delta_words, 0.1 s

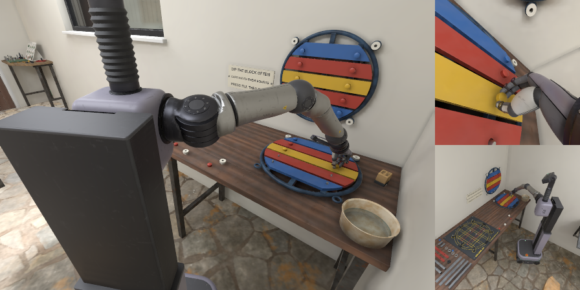R 504 537 731, 0 100 0, 88 -1 48, 14, tips 12 25 104, 20 52 105, 5 52 105, -8 36 47. Base. Camera 594, 0 51 86, 100 0 0

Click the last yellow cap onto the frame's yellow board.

R down 1 close 14t502510497i499494498m500496498r500500500 B500500500
